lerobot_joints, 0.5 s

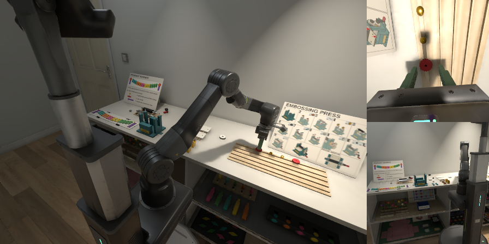R joints 26 56 56 0 68 64, 613 -338 56, 0 0 -100, -100 -1 0, 51. Torso joints 401. Base. Camera -312 -354 654, 75 45 -49, 52 -86 1
{"j1.pos": 25.6, "j2.pos": 56.1, "j3.pos": 56.1, "j4.pos": -0.1, "j5.pos": 67.7, "j6.pos": 64.1, "grip.pos": 47, "t1.pos": 400.9, "forward.pos": 0.0, "left.pos": 0.0, "turn_left.pos": 0.0}

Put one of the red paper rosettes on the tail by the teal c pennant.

{"j1.pos": 25.4, "j2.pos": 58.7, "j3.pos": 56.0, "j4.pos": 0.0, "j5.pos": 65.3, "j6.pos": 64.8, "grip.pos": 47, "t1.pos": 400.8, "forward.pos": 0.0, "left.pos": -0.1, "turn_left.pos": 0.0}
